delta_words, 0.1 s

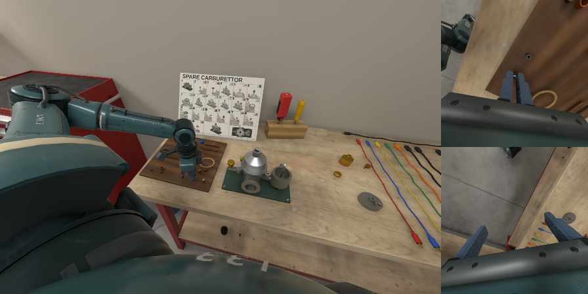R 455 232 -17, 0 100 -1, -38 0 92, 110. L -108 496 396, 0 100 0, -7 0 100, 8. Base. Head 38 42. Camera 1333, 0 66 75, 100 0 0

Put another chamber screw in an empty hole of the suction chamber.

R right 0 L up 24 close 2 B500500500
